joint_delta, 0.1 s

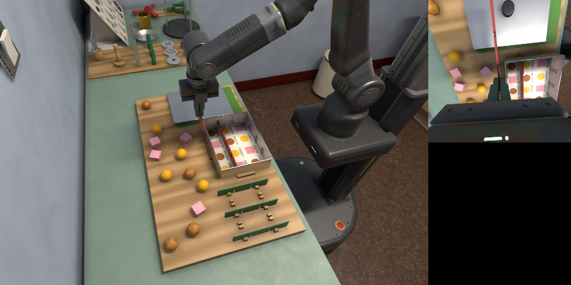R joints 2 37 82 0 61 90, 568 -79 139, 0 0 -100, -100 4 0, 2. Torso joints 427. Base. Camera 721 536 749, -21 -61 -77, -96 28 3

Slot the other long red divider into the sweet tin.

R453452580501470541498 B500500500
